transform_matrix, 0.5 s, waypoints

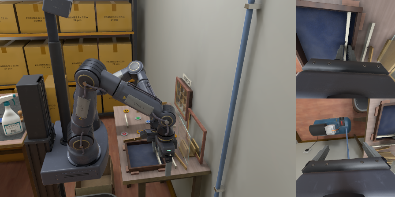R 399 -380 202, 0 0 -100, 0 100 0, 110. L 438 -66 32, 0 0 -100, 100 0 0, 13. Base. Camera 179 -1153 876, 17 89 -43, 98 -18 1
right matrix: -1.000 0.001 -0.002 0.399 0.001 1.000 0.000 -0.380 0.002 0.000 -1.000 0.202; gripper: 0.110
left matrix: 0.002 1.000 0.001 0.438 1.000 -0.002 -0.002 -0.066 -0.002 0.001 -1.000 0.032; gripper: 0.013
base: 0.000 0.000 0.000

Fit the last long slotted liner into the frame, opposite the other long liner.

right matrix: -1.000 0.001 -0.001 0.399 0.001 1.000 -0.001 -0.380 0.001 -0.001 -1.000 0.202
left matrix: 0.002 1.000 0.000 0.414 1.000 -0.002 -0.003 -0.078 -0.003 0.000 -1.000 0.031
